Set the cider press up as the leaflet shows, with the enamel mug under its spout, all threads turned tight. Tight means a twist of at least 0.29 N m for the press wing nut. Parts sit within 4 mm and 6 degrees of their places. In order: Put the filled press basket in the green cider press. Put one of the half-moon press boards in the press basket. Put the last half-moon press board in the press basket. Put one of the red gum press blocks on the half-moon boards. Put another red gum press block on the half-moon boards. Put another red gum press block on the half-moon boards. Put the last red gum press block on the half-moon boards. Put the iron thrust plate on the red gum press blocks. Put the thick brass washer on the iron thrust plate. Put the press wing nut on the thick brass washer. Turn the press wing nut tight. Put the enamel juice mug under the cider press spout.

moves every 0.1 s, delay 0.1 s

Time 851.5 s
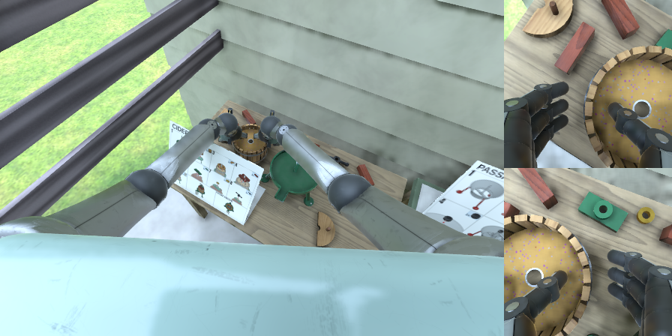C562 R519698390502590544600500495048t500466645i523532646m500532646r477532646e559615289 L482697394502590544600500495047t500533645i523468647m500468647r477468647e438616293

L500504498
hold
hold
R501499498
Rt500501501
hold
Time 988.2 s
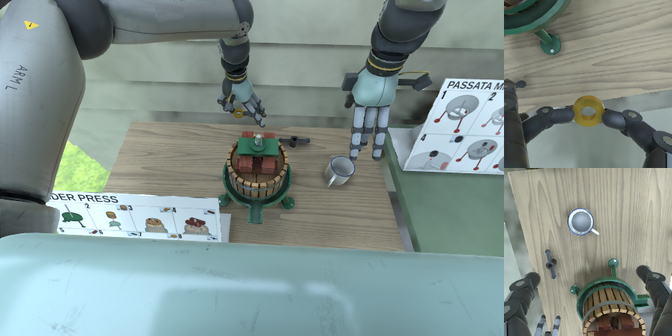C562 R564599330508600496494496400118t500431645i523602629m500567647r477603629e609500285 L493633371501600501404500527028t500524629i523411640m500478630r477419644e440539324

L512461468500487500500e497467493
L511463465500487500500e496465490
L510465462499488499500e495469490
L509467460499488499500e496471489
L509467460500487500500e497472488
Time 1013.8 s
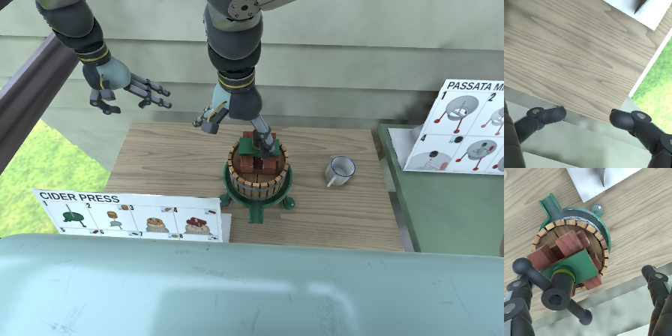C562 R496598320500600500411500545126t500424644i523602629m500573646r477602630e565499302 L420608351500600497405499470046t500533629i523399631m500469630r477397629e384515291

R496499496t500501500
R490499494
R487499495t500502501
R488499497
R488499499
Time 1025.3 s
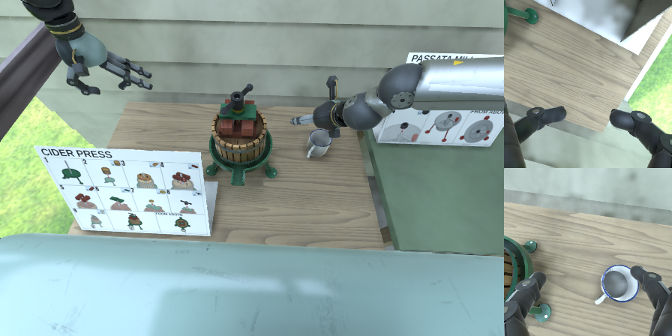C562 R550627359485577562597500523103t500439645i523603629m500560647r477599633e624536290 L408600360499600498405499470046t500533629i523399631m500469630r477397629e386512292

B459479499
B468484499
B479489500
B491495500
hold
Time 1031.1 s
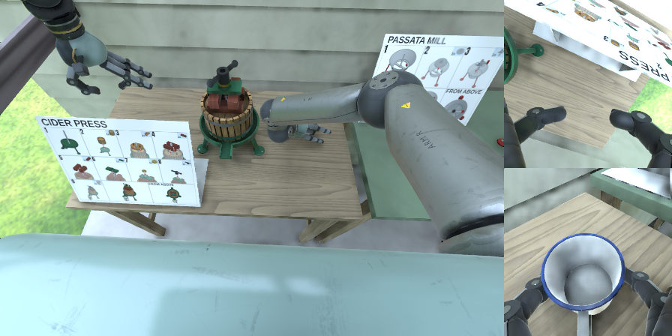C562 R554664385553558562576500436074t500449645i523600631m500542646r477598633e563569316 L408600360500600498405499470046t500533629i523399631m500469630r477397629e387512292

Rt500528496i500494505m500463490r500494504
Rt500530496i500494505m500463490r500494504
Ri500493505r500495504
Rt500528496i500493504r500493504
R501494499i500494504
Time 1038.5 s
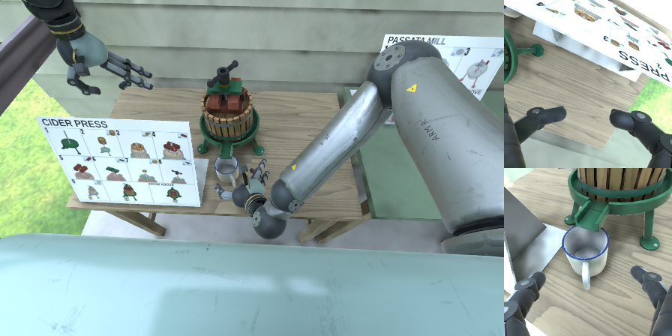C562 R490650316462558572589501546104t500438645i523603629m500560647r477602629e563557318 L408600360500600498405499470046t500533629i523399631m500469630r477397629e387512292

R509470482e540517492
R507477487e535520490
R505484491e523515492
R503491495e511505495
Re503501499
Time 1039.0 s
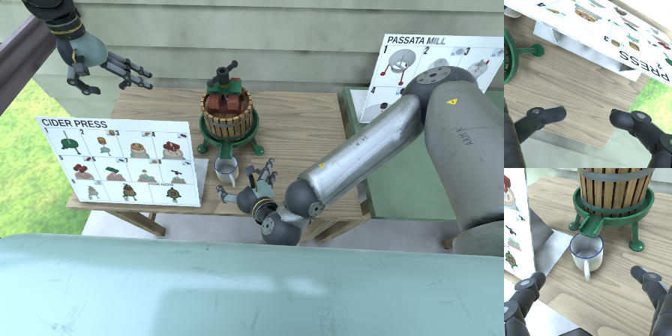C562 R494638309462558572589501546104t500438645i523603629m500560647r477603629e581566315 L408600360499600498405499470046t500533629i523399631m500469630r477397629e387512292

R500499499e500498499
Re499497500
R501499499
hold
hold
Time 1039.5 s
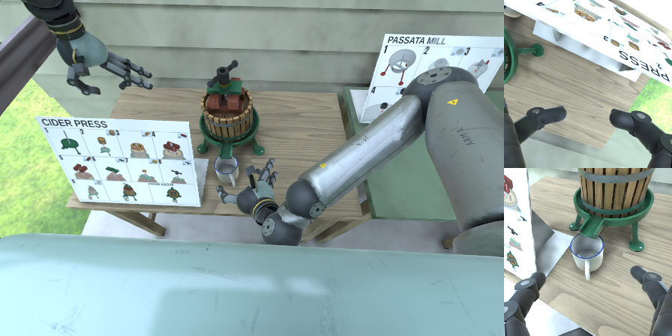C562 R494637309462558572589501546104t500438645i523603629m500560647r477602629e582566315 L408600360500600498405499470046t500533629i523399631m500469630r477397629e387512292

hold
hold
hold
hold
hold
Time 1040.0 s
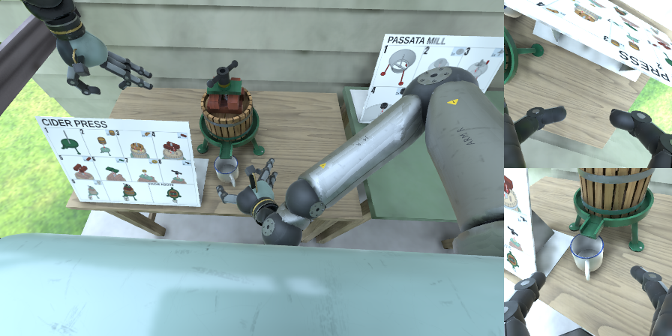C562 R494637309462558572589501546104t500438645i523603629m500560647r477602629e582566315 L408600360500600498405499470046t500533629i523399631m500469630r477397629e387512292

hold
hold
hold
hold
hold
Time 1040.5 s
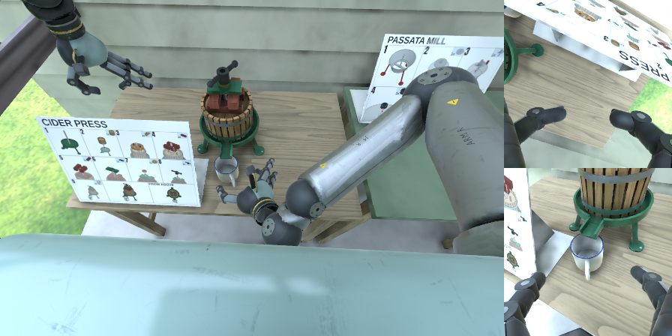C562 R494637309462558572589501546104t500438645i523603629m500560647r477602629e582566315 L408600360500600498405499470046t500533629i523399631m500469630r477397629e387512292

done
